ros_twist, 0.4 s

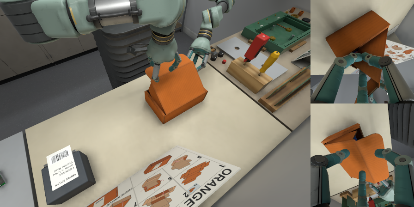R 483 -68 200, -16 10 -98, -61 78 18, 62, tips 0 -39 147, 34 19 147, -34 20 146. L 488 107 100, 43 -64 -64, 90 33 28, 4, tips 0 6 146, 3 -5 146, -17 -8 148. Base. Camera 800 -301 578, -46 30 -84, 55 84 1

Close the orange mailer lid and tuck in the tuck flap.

right_twist: {linear: {x: -0.008, y: 0.083, z: -0.062}, angular: {x: -0.20, y: 0.19, z: -0.16}}
right_gripper: {position: 0.075}
right_thumb: {thumb_x: 0.000, thumb_y: -0.014, thumb_z: 0.000}
right_index: {index_x: 0.014, index_y: 0.008, index_z: 0.000}
right_middle: {middle_x: -0.014, middle_y: 0.007, middle_z: 0.000}
left_twist: {linear: {x: -0.006, y: 0.008, z: -0.002}, angular: {x: 0.00, y: 0.00, z: 0.00}}
left_gripper: {position: 0.001}
left_thumb: {thumb_x: 0.000, thumb_y: 0.036, thumb_z: 0.010}
left_index: {index_x: 0.043, index_y: -0.023, index_z: 0.016}
left_middle: {middle_x: -0.027, middle_y: -0.015, middle_z: 0.014}
cmd_vel: {linear: {x: 0.000, y: 0.000}, angular: {z: 0.000}}
